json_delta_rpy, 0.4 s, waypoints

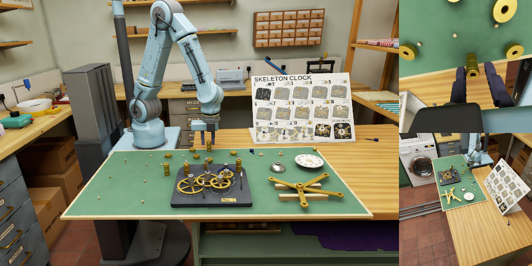R 353 -164 52, 0 0 -100, -100 1 0, 28. Base. Camera 364 -1122 482, -6 92 -38, 100 4 -5

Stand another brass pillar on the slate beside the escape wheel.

{"arm": {"position": {"x": -0.2, "y": 0.0, "z": 0.2}, "grip": 0.00}, "base": {"forward": 0.0, "left": 0.1, "turn_left": 0.0}}
